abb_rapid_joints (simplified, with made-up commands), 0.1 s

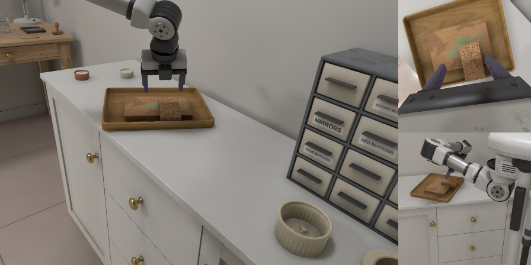R joints -5 108 103 104 104 78 70, 699 -349 111, 48 1 -88, 12 -99 5, 87. Torso joints 618. Camera -108 -373 427, 86 -10 -49, -6 -99 9
MoveAbsJ [-5.2,107.9,103.3,104.2,104.2,78.2,70.4], v10, fine, tool0;
g_MoveTo 86.6;
Set_torso [618.4];

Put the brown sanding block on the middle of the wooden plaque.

MoveAbsJ [-0.9,105.2,105.8,100.4,104.4,78.5,70.9], v300, fine, tool0;
